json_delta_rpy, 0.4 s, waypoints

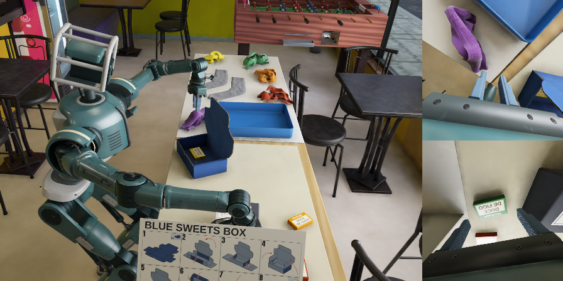R 663 -379 73, 25 9 -96, -34 94 0, 98. L 355 398 137, -5 -3 -100, 51 -86 0, 26. Base. Camera 626 -1171 964, -10 84 -54, 99 14 3

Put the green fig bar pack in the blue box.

{"right": {"position": {"x": 3.1, "y": -2.1, "z": -41.3}, "rotation": {"roll": 0.0, "pitch": -0.1, "yaw": 0.5}, "grip": 0.84}, "base": {"forward": 0.2, "left": 0.3, "turn_left": 0.0}}
